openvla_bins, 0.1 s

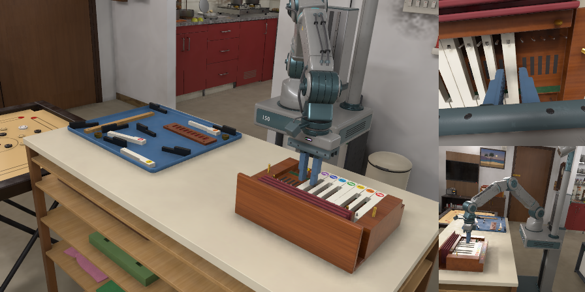R 215 76 991, -5 92 39, -73 -30 62, 20. Base. Camera 551, 4 -92 -39

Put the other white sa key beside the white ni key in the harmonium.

123 116 128 128 131 130 46 128 128 128
